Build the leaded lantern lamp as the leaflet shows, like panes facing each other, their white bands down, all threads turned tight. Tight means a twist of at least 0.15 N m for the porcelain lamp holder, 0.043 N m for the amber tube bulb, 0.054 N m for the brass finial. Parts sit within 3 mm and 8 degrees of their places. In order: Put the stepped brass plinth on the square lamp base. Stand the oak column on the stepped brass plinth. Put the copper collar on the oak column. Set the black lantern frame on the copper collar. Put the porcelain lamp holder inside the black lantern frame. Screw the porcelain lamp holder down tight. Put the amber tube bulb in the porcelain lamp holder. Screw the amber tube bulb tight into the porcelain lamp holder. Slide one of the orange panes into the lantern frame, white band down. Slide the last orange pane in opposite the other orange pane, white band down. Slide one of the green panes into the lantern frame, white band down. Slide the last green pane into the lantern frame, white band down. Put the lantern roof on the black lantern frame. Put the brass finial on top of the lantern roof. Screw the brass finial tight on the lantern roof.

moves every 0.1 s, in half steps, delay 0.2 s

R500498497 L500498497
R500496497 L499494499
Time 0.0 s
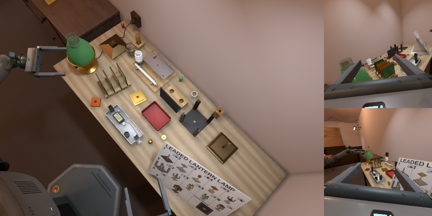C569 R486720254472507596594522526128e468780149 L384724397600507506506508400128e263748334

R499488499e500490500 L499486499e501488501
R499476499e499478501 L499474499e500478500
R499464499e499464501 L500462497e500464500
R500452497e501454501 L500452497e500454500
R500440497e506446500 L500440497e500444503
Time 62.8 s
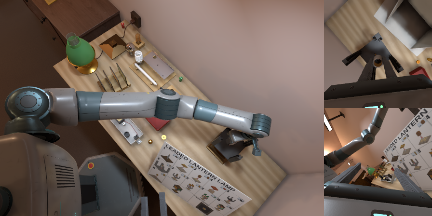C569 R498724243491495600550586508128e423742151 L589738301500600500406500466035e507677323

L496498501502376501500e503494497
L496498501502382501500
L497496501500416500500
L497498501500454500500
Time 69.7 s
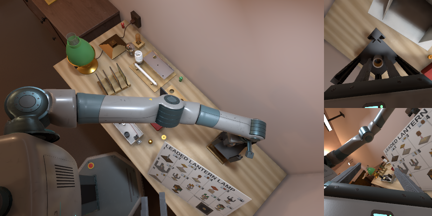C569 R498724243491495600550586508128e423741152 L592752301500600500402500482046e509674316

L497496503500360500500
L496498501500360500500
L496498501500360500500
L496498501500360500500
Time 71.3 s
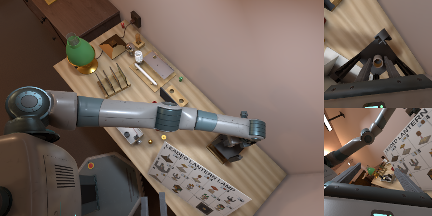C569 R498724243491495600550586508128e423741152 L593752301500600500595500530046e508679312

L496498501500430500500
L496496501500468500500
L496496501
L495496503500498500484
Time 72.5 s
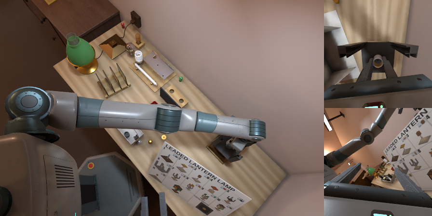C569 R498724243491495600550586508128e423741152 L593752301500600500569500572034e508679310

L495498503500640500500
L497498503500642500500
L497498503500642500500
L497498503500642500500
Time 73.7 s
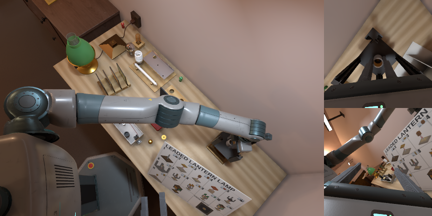C569 R498724243491495600550586508128e423741152 L592752301500600500492500400034e509675316

L497498501500642500500
L497498501500640500500
L497498501500640500500
L498498499500642500500
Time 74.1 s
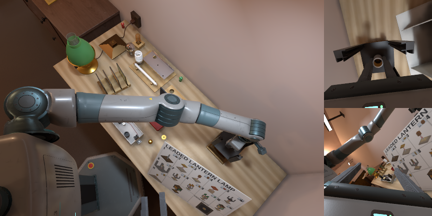C569 R498724243491495600550586508128e423741152 L592752301500600500421500438034e509673317

L498498499500642500500
L496498499500642500500
L496498499500640500500
L496498501500642500500e503500490
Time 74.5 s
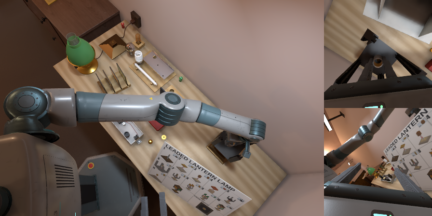C569 R498724244491495600550586508128e423741152 L593752301500600500401500516034e510672317

L496498501500642500500
L496498501500642500500
L496498501500642500500
L496498501500616500500
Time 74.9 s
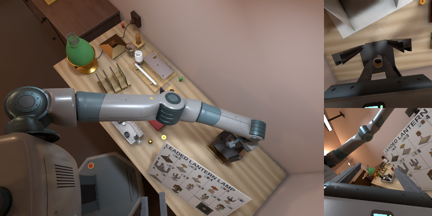C569 R498724243491495600550586508128e423742152 L593752301500600500445500583034e510672318

L496498501500572500500
hold
hold
hold
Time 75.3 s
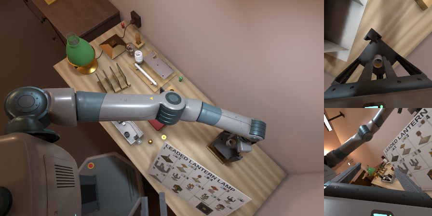C569 R498724243491495600550586508128e423741151 L593752301500600500502500600034e510671318

hold
L496498501500500500512
hold
hold
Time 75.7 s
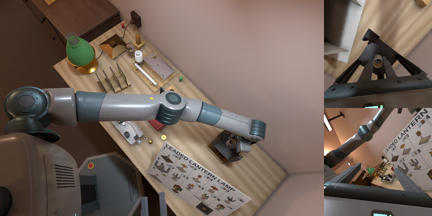C569 R498724243491495600550586508128e423741151 L593752301500600500504500600037e510671318

hold
L495496503500492500500
L495496503500454500500
L496498501500410500500
L496498501500378500500
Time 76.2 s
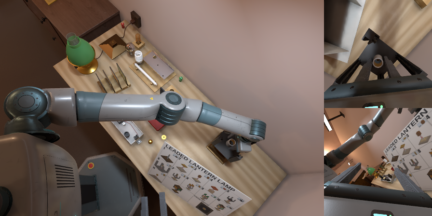C569 R498724243491495600550586508128e423741152 L593753301500600500503500600046e510671317

L496498501500366500500
L496498501500362500500
L496498501500360500500
L496498501500358500500
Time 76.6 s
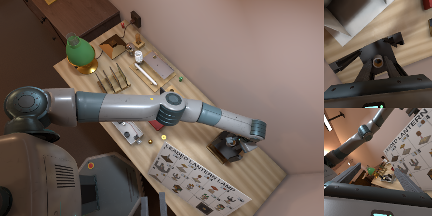C569 R498724243491495600550586508128e423741152 L593753301500600500446500584046e510671317

L496496501500358500500e496508492
L496496501501358498500
L494498500501360498500
L495498503500360500500
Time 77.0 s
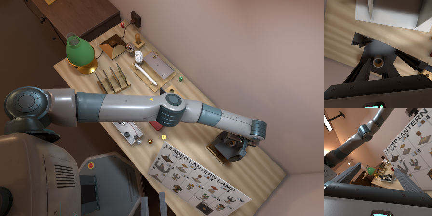C569 R498724243491495600550586508128e423742152 L593753301499600500402499518046e510672316

L495498503500360500500
L496496501500358500500
L496498501500358500500
L496498501501358498500
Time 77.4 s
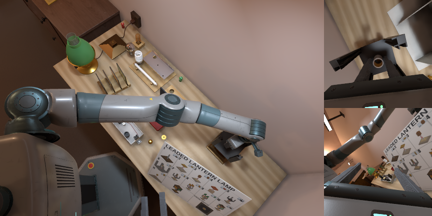C569 R498724244491495600550586508128e423742151 L593753301500600500420500440046e509673316

L496498501501360498500
L496496501500360500500e496504484
L495496503500360500500
L494498500500358500500
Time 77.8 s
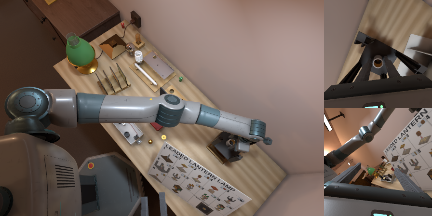C569 R498724243491495600550586508128e423742151 L593753301500600500490500400046e509674316

L496500501500358500500
L496498501500358500500
L496496501500360500500
L496496501500360500500
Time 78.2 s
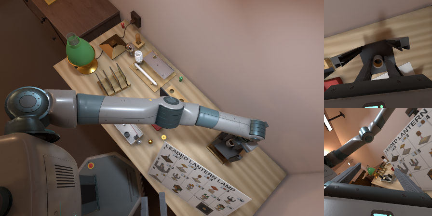C569 R498724243491495600550586508128e423741151 L593753301500600500566500425046e509675315

L496498501500360500500
L495498503500358500500
L495498503500358500500
L496496501500358500500
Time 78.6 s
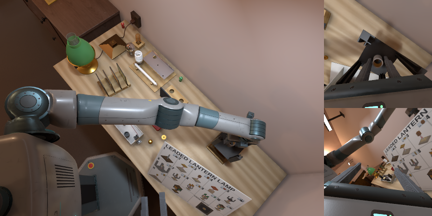C569 R498724243491495600550586508128e423742152 L593753301500600500600500498046e509676314

L496498501500366500500
L496498501500406500500e501500482
L496498501500450500500
hold
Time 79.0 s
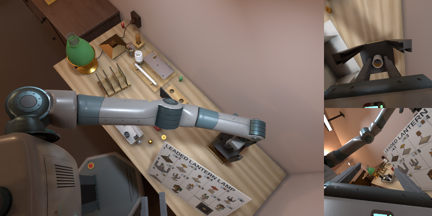C569 R498724243491495600550586508128e423742152 L593752301500600500570500572046e508677314

L496498501500494500484
hold
L495496503
hold
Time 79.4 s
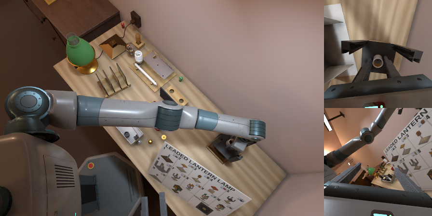C569 R498724243491495600550586508128e423741152 L593753301500600500552500585046e508677312

L495496503500508500500
L495496503500546500495
L495496503500590500500
L495496503500622500500
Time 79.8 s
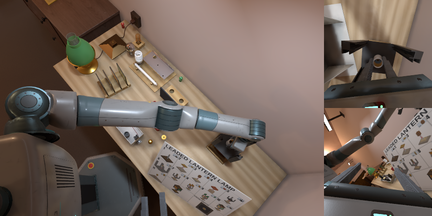C569 R498724243491495600550586508128e423741152 L593753301500600500553500585035e508678312

L495496503500636500500
L497496503501640498500
L497496503501642498500
L497496503501642498500
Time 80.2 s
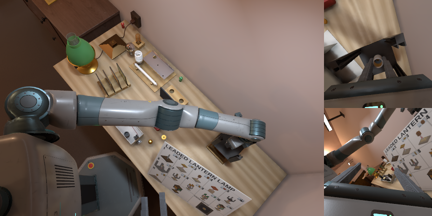C569 R498724243491495600550586508128e423741152 L593753301500600500592500540035e509677313

L497496503500642500500
L497496503500640500500
L497496503501640498500
L497496503501642498500
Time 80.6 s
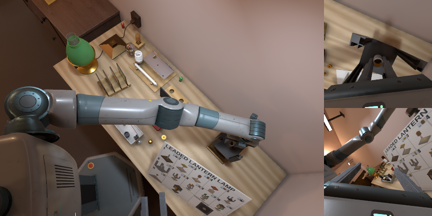C569 R498724243491495600550586508128e423741152 L592753301500600500591500460035e509675314

L497496503500642500500
L499496502500642500500e502492492
L499496502500642500500
L499496502500642500500
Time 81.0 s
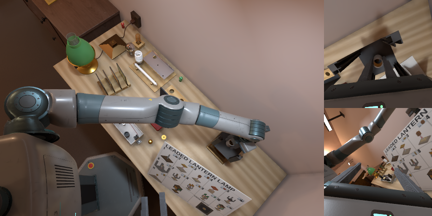C569 R498724243491495600550586508128e423741152 L592753301500600500532500405035e509675316

L497496501498642499500
L497496501498640499500
L497496501498640499500
L497496501500642500500
